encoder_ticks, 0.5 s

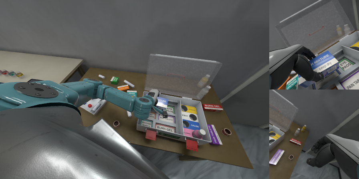R joints 81 61 -46 91 80 -83 10, 551 -361 346, -5 8 -100, 96 27 -3, 31, tips 15 24 125, 21 70 125, 4 70 125. L joints 45 37 -75 130 -8 -97 101, 449 130 123, 35 -14 -93, -88 -39 -27, 55, tips 15 -10 124, 21 -79 125, 4 -80 125. Torso joints 302. Base. Camera 131 47 592, 50 39 -77, 62 -79 0
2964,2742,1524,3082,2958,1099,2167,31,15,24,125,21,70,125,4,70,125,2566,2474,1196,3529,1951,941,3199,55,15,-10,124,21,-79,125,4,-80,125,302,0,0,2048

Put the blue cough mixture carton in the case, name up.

2963,2742,1524,3082,2958,1100,2167,31,15,24,125,21,70,125,4,70,125,2541,2480,1179,3476,1920,1001,3225,40,15,-20,124,21,-73,125,4,-76,124,303,0,0,2048
